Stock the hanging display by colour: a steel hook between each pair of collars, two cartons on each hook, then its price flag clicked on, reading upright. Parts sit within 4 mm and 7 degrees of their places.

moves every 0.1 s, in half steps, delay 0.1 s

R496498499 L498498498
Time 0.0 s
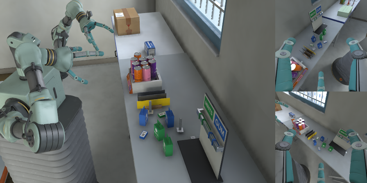C535 R447625487567545559551529419142t500418647i571541647m429541647e426639399 L445648589558557442454465419142t500582647i571459647m429459647e373666651

B501504505
B504514518
B508528536
B511541552
L506504520 B513550564
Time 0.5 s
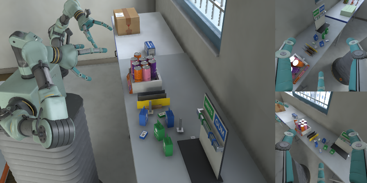C535 R453625500562545565558530424142t500418647i571541647m429541647e441639413 L442648602563558448461466415142t500582647i571459647m429459647e365666659

B513555570
B513556570
B512551564
B511541554
B508529539
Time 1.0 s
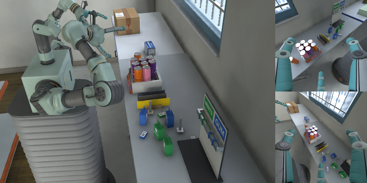C535 R465625549545546576574529439142t500418647i571541647m429541647e472639457 L430649645573557463481464408142t500582647i571459647m429459647e342666680

B504515520
R501498484
hold
hold
hold
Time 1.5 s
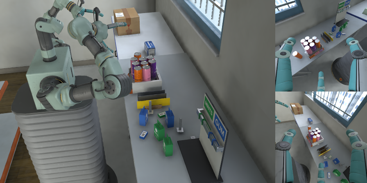C535 R465625552543545578576530442142t500418647i571541647m429541647e476640463 L427648647574558466484466407142t500582647i571459647m429459647e339666682

hold
hold
hold
hold
hold
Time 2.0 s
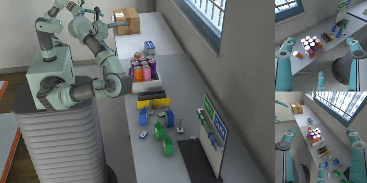C535 R465625555543545578576529442142t500418647i571541647m429541647e476639464 L428648649574557466485465408142t500582647i571459647m429459647e339666682

hold
hold
hold
R498492500 L498492500
R497480497e500484500 L497478497e502482500
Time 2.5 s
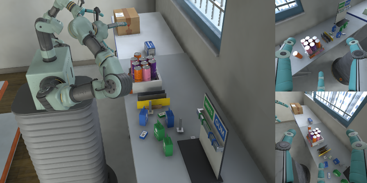C535 R466625554543545578576529442142t500418647i571541647m429541647e476639464 L428648649574557466485465408142t500582647i571459647m429459647e339666682

R497462495e500466500 L497460495e504464501
R497444495e500448500 L497444495e504448501
R497436495e498442500 L497436495e505440503
R497440497e500446500 L498440498e504444501
R497446497e500450500 L498446498e502448500
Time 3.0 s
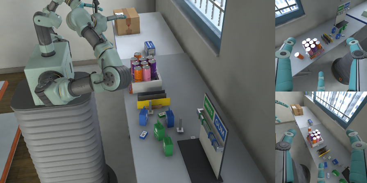C535 R465614554543545578576529442142t500418647i571541647m429541647e475629464 L428637649574558466485465408142t500582647i571459647m429459647e340655683

R498450498e502454500 L498450498e502452500
R498450498e502454500 L497450497e500452500
R499450496e502454500 L497448497e500452500
R497452495e502454500 L497450497e500452500
R497458497e504458499 L498458498e496456499
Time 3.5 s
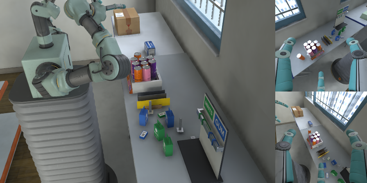C535 R466603554543545578576529442142t500418647i571541647m429541647e475618464 L428626649574558466485465408142t500582647i571459647m429459647e339645683

R497474497e504472499 L498474498e495470497
hold
hold
hold
hold
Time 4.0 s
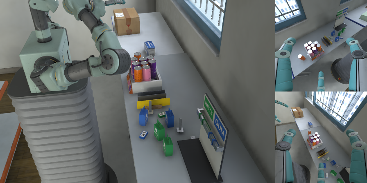C535 R465600554543545578576529442142t500418647i571541647m429541647e476614464 L428623649574557466485465408142t500582647i571459647m429459647e338641682

hold
R524508495500504508500t500502500i499499500m501499500
R555520494498510516500t500510500i492495500m508495500
R590540492497518524500t500512500i490494500m510494500
R607552491494522527500t500510500i491495500m509495500 L499496496
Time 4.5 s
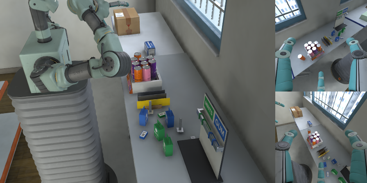C535 R474604554543550576570535438130t500427647i564536647m436536647e477618463 L427623649574557466485465408142t500582647i571459647m429459647e339641682

R613568489493524529500t500507499i491495499m509495499
R609578488492522527500t500506500i491495500m509495500
R602586484490522524500t500505500i491495500m509495500e513558495
R598590483489522522500t500506500i490494500m510494500
R592596482487522522500t500507500i490494500m510494500
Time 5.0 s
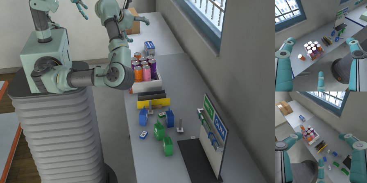C535 R498622551543563564550543425103t500437647i550529647m450529647e480630461 L428623649574558466485465408142t500582647i571459647m429459647e338641682

R589600479487522520500t500508500i490494500m510494500
R583604478486522517500t500508500i490494500m510494500
R579606475484520517500t500508500i490494500m510494500
R576610474482520516500t500508500i489494500m511494500
R572610471482518514500t500508500i489494500m511494500
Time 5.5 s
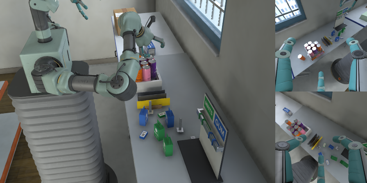C535 R518647546542577549531539413072t500449647i535520647m465520647e481640460 L428623649574558466485465408142t500582647i571459647m429459647e338641682

R566614470482518514500t500511500i489494500m511494500e506546508
R563614467482518514500t500512500i490495500m510495500
R559618466480516514500t500512500i495497500m505497500
R555618463479516512500t500512500i497498500m503498500
R552620462477514511500t500503500i498498499m502498499
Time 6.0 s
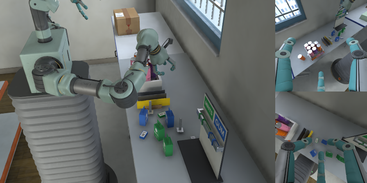C535 R532674539537587532515528405043t500466647i524514647m476514647e482649461 L428623649574558466485465408142t500582647i571459647m429459647e338641682

R548620462477514511500t500509497i486492494m514492494
R546622461477512511500t500504500i499500500m501500500
R542622458477512509500t500509497i491495496m509495496e506550528
R539624455477512509500t500519492i481489488m519489488e506552530
R534624458477510509500t500501500i501500500m499500500
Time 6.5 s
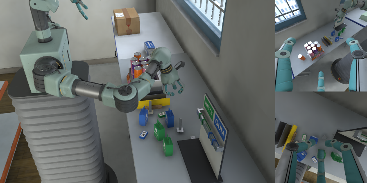C535 R543702530532594512503512401015t500479643i512507642m489507642e483658466 L428623649574558466485465408142t500582647i571459647m429459647e338641682

R529616461480508508500t500495504i511506505m489506505
R523604470485506505500
R515584481491504502500
R506568491496502501500e500526518
R500540498e501510513
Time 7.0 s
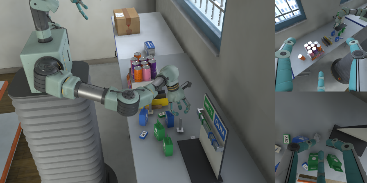C535 R548725524527596500499501400035t500474647i522512646m478512646e483667472 L428623649574558466485465408142t500582647i571459647m429459647e338641682

R498516498
hold
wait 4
R498496498
R497494495
hold
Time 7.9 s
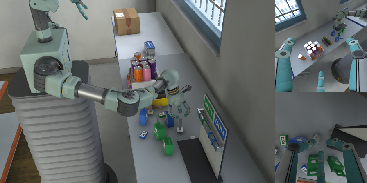C535 R548727524528596500499500400035t500474647i522512647m478512647e484667472 L428623649574558466485465408142t500582647i571459647m429459647e338641682

hold
hold
Rt500499499i491495500m509495500
Ri490495501m510495501
Ri489494501m511494501
Ri492495499m508495499
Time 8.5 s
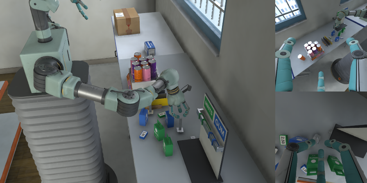C535 R548727524528596500499500400023t500473646i514508648m486508648e483667472 L428623649574558466485465408142t500582647i571459647m429459647e338641682

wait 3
Ri499500500m501500500
hold
hold
R497530495498502500500
R497560493
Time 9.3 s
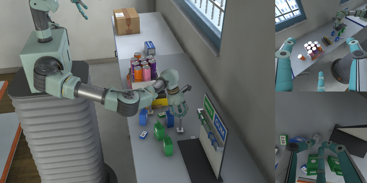C535 R548728524528596500498500400015t500473646i509505647m491505646e483667472 L428623649574558466485465408142t500582647i571459647m429459647e338641682

R495582493
R499576494
R499568496
R500560498
R500548500
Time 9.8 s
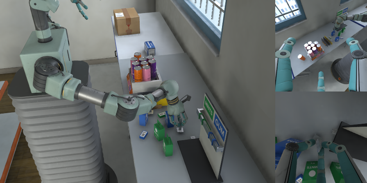C535 R548745523527596499498499400015t500473646i509505647m491505646e482677475 L428623649574558466485465408142t500582647i571459647m429459647e338641682

R498536502
R499522504
R499512506
R499504504
hold
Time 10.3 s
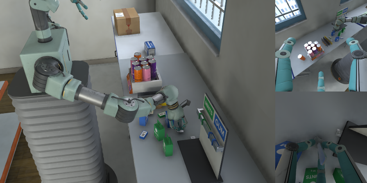C535 R548751524528596499498500400015t500473646i509505647m491505646e481680478 L428623649574558466485465408142t500582647i571459647m429459647e338641682

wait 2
Rt500506501i497498499m503498499
Rt500504502
Rt500505502
Rt500505501
Rt500506501
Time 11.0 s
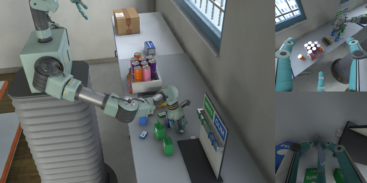C535 R548751524528596499498499400009t500478648i507504646m493504646e481680478 L428623649574558466485465408142t500582647i571459647m429459647e338641682

Rt500507500
Rt500508499
Rt500509498
Rt500510497
Rt500512496i498499499m502499499
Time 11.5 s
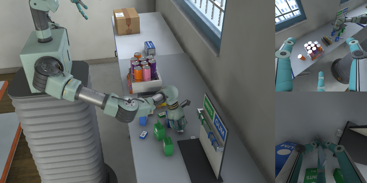C535 R548751524528596499498500400003t500487648i507504646m493504646e481680478 L428623649574558466485465408142t500582647i571459647m429459647e338641682

Rt500513494i496497498m503497498
Rt500515493i495495497m505495497
Rt500515491i494492495m506492495
R497492497i494489495m506490495
R497468497t500513492i495488495m505488495
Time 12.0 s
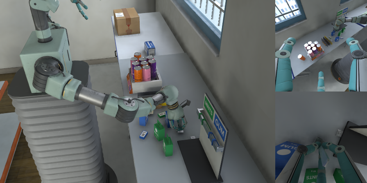C535 R548751524528596499498499400002t500491647i506506646m493506646e481680478 L428623649574558466485465408142t500582647i571459647m429459647e338641682

R499438496504498501500
R500404482520492501500
R500388465536484502500e485468413
R500386445555478502500e465484390
R502396437566476500500
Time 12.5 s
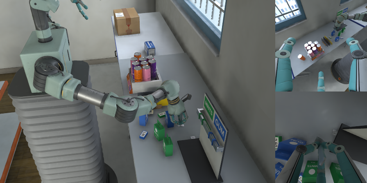C535 R548735521527595514504513401001t500489648i507504646m493504646e479673463 L428623649574557466485465408142t500582647i571459647m429459647e338641682

R503410431575478494500
R503420431578484491500
R501428431577492487500
R501432431578498483500
R501438433576508480500
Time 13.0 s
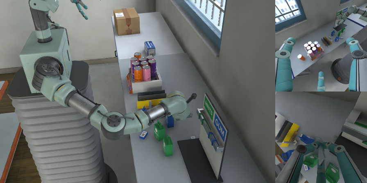C535 R549715508526571566518563425001t500489648i507504646m493504646e466679444 L428623649574558466485465408142t500582647i571459647m429459647e338641682

R501444433575516478500
R500448434571526477500
R499454434567534476500
R499458434564542480500
R498462436560548481500
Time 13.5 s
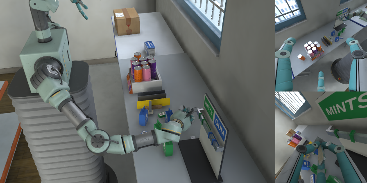C535 R551702494548521585523590464001t500489648i507504646m493504646e450695438 L428623649574558466485465408142t500582647i571459647m429459647e338641682

R498466438555556486500
R498470438548562488500e418592527
R498476436541566493500e422578526
R498480438535568498500e435556516
R500484447526560502500
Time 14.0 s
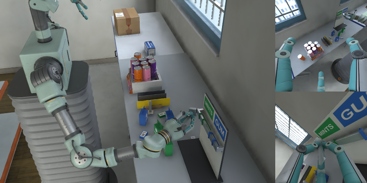C535 R552695478582487556522597490001t500489648i507504646m493504646e433712441 L428623649574558466485465408142t500582647i571459647m429459647e338641682

R499484459520550502500
R500486465514542503500e498428428
R498492465513542507500e509422432
R500502455511548513500e519434453
R504512448510554519500
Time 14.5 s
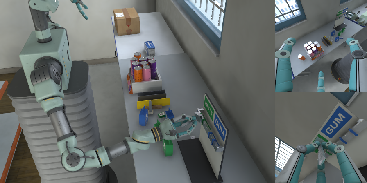C535 R552693468597485520516599497001t500489648i507504646m493504646e431701429 L428623649574558466485465408142t500582647i571459647m429459647e339641682

R517522451507554522500
R538530459505548522500
R552530479504532517500
R557526492
R543514500
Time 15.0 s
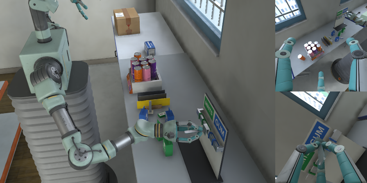C535 R560699459599499486501600499001t500489648i507504646m493504646e440701435 L428623649574558466485465408142t500582647i571459647m429459647e339641682

hold
hold
hold
R498498500
hold
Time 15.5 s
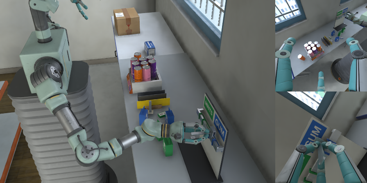C535 R564701459599500485500600499001t500489648i507504646m493504646e443701437 L427623649574558466485465408142t500582647i571459647m429459647e338641682

R498498498497502493500
R497498493497504487500
R495502493497502485500
R495506493
R497508497499500496500
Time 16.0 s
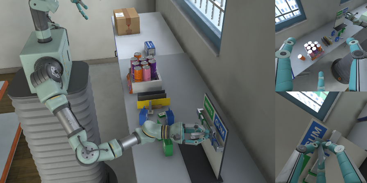C535 R564701458598493484506600497001t500489648i507504646m493504646e441705439 L428623649574558466485465408142t500582647i571459647m429459647e339641682

R498510500
R498512500
R500510500
R502510498
R502508498
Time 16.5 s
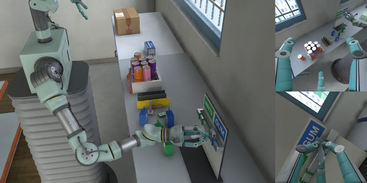C535 R564704458598492484507600497001t500489648i507504646m493504646e441706440 L428623649574558466485465408142t500582647i571459647m429459647e339641682

R500510498
R500512500
R500512500
R498512500
R498514500
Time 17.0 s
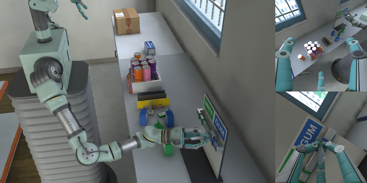C535 R564707458598492484507600497001t500489648i507504646m494504646e441708442 L428623649574558466485465408142t500582647i571459647m429459647e339641682

R498512500
R498512498
R498510498
R498512498
R498508500
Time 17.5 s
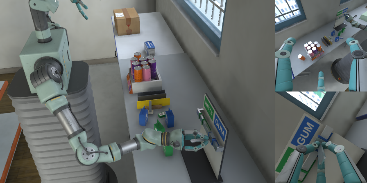C535 R564710458598492484507600497001t500489648i507504646m494504646e440709443 L428623649574558466485465408142t500582647i571459647m429459647e339641682

R498504500
hold
hold
Rt500495499i504502500m496502500
hold
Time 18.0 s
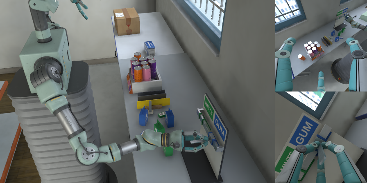C535 R564711458598492484508600497002t500487648i507503646m493503646e440709443 L427623649574557466485465408142t500582647i571459647m429459647e339641682

Rt500495499i504503500
Rt500495499i504503500m496503500
Rt500494499i502502500
Rt500494499
Rt500493500i500500501m500501501
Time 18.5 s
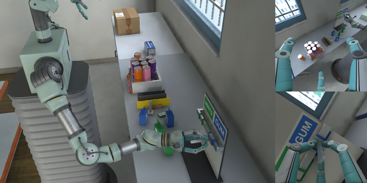C535 R564712458598492484507600497016t500478646i512507646m488506646e440709443 L428623649574558466485465408142t500582647i571459647m429459647e339641682

Rt500491500
Rt500491501
Rt500492500
hold
Rt500498500
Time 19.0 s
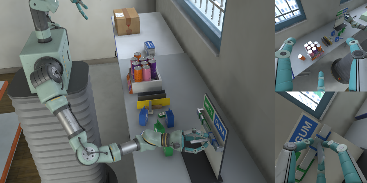C535 R564712458598492484507600497024t500466646i512507647m488507647e440709443 L428623649574558466485465408142t500582647i571459647m429459647e339641682

hold
R496498499
R486504499
R471508500
R451508499
R434504501
R411496511506500501500
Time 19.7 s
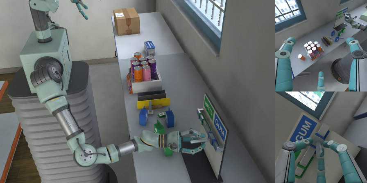C535 R559713458598492484507600497024t500466647i511507647m488507647e435711440 L428623649574558466485465408142t500582647i571459647m429459647e339641682

R401486523513498505500
R412478552536496514500
R435472580556492525500
R456472603571490532500
R467474611574490535500
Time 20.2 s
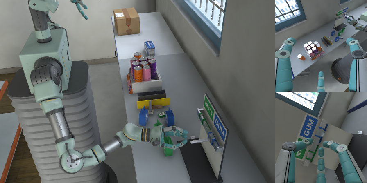C535 R541710469599506487497598521024t500466647i512507647m488507647e426712437 L427623649574557466485465408142t500582647i571459647m429459647e339641682

R470478614573490539500
R470480614570492543500
R468482616568492546500
R467484620564492551500
R466488622561494557500
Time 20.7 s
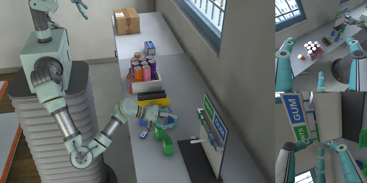C535 R534707495592539505468567567024t500466647i511507647m488507647e438716450 L428623649574558466485465408142t500582647i571459647m429459647e339641682

R468492624556496562500
R465498627548500568500
R465500627541504571500
R465504627534512575500
R466508624526518578500
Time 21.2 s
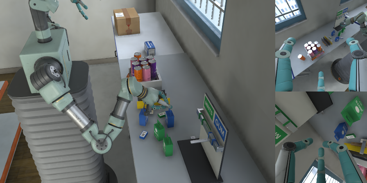C535 R526707524563572528448514584024t500466647i511507647m488507647e458712472 L428623649574558466485465408142t500582647i571459647m429459647e339641682

R467514620515524577500
R468520614505530577500
R470524606495536575500
R472528598486540573500
R473530590478540569500e555406603
